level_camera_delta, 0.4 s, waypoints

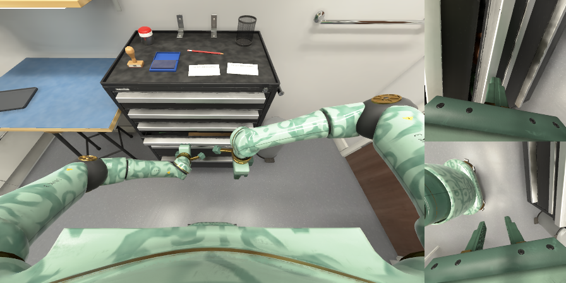R 99 561 206, 0 100 -7, 1 7 100, 41. L -127 670 381, 1 57 82, 0 82 -57, 0. Base. Head 0 58. Camera 1304, 0 85 53, 100 0 0

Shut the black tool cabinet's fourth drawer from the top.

R500501500 L500500512501500500501 B500500500
